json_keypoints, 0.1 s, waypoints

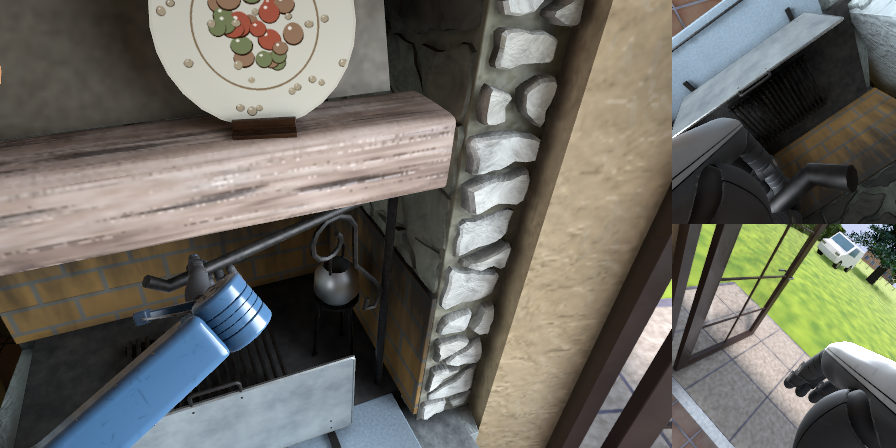R 795 33 1434, 0 0 -100, 100 0 0, 136, tips 21 -15 175, 30 148 177, 6 149 178, -18 150 173, -40 147 146. L 407 842 1268, -10 99 6, 1 -6 100, 0, tips 22 -53 176, 29 -71 177, 6 -71 176, -18 -83 172, -40 -78 155. Camera 442 124 1834, 26 78 -57, 95 -32 0
{"right": {"points": [795.4, 33.2, 1554.3, 717.1, 32.9, 1434.4, 873.4, 32.8, 1434.2], "thumb": [21.2, -15.5, 175.3], "index": [29.9, 148.4, 177.0], "middle": [5.6, 149.1, 178.0], "ring": [-17.8, 149.7, 172.7], "little": [-39.9, 147.0, 145.9]}, "left": {"points": [419.0, 723.1, 1261.0, 407.4, 841.7, 1277.9, 407.2, 842.9, 1257.9], "thumb": [21.7, -52.9, 175.6], "index": [29.2, -70.6, 176.6], "middle": [5.9, -70.9, 176.4], "ring": [-17.5, -82.5, 172.4], "little": [-39.7, -77.8, 155.3]}}

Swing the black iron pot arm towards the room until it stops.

{"right": {"points": [795.7, 30.4, 1553.7, 717.5, 30.3, 1433.8, 873.8, 30.2, 1433.7]}, "left": {"points": [466.3, 659.5, 1260.0, 437.8, 775.3, 1276.4, 437.7, 776.4, 1256.1], "thumb": [24.7, -81.8, 164.1], "index": [28.5, -57.6, 171.2], "middle": [6.1, -65.4, 173.5], "ring": [-17.3, -80.0, 171.4], "little": [-39.1, -75.8, 154.5]}}
